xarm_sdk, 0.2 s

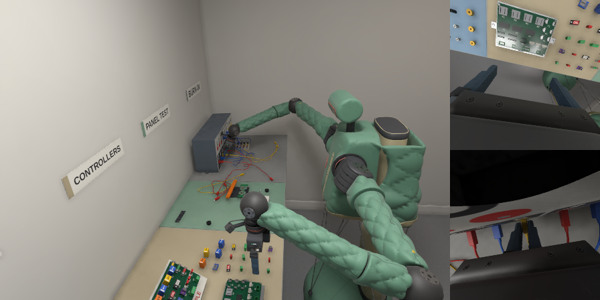R 841 -513 75, 43 -1 -90, -1 -100 1, 12. L 456 699 255, 0 0 -100, 0 -100 0, 110. Base. Camera 342 1438 987, 23 -89 -40, -97 -20 -10
right.set_servo_cartesian([840.7, -512.8, 75.4, 179.7, -25.4, -0.3])
right.set_gripper_position(95)
left.set_servo_cartesian([456.1, 699.0, 255.4, -180.0, 0.1, 0.1])
left.set_gripper_position(850)
base.move(0.0, 0.0, 0.0)

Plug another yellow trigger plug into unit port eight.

right.set_servo_cartesian([839.5, -511.8, 75.2, 179.8, -25.2, -0.3])
right.set_gripper_position(183)
left.set_servo_cartesian([455.7, 699.2, 255.4, -179.9, 0.1, 0.1])
base.move(0.1, 0.0, 0.0)
